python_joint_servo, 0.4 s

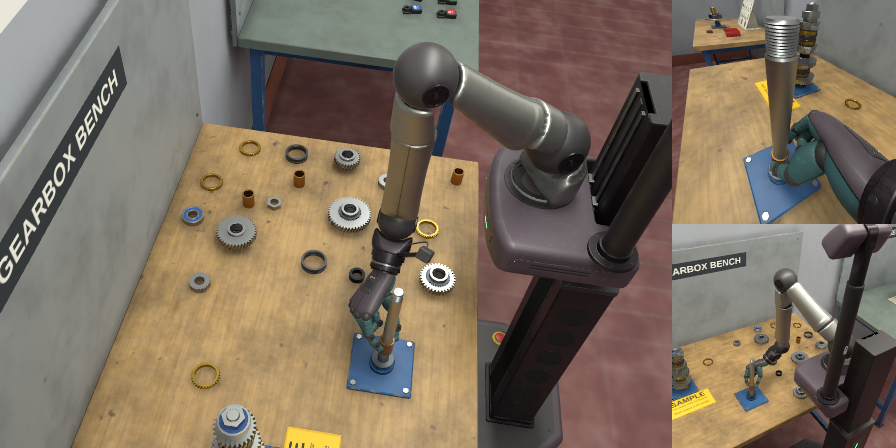R joints -24 56 -2 125 -59 -50 48, 316 276 99, -40 39 -83, 71 71 0, 14, tips 17 25 125, 16 63 126, 7 45 63, -10 43 56, -22 41 51. Torso joints 805. Base. Camera 389 967 1236, 4 -65 -76, -99 -14 6
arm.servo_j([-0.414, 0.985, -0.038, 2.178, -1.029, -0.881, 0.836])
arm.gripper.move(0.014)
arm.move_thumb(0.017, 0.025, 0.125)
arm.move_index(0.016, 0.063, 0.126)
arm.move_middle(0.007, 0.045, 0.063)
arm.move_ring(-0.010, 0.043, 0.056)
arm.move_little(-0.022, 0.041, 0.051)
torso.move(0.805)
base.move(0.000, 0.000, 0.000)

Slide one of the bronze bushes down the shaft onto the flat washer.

arm.servo_j([-0.414, 1.095, -0.038, 2.125, -0.982, -0.913, 0.771])
arm.gripper.move(0.001)
arm.move_thumb(0.017, 0.044, 0.119)
arm.move_index(0.018, 0.045, 0.119)
arm.move_little(-0.021, 0.041, 0.052)
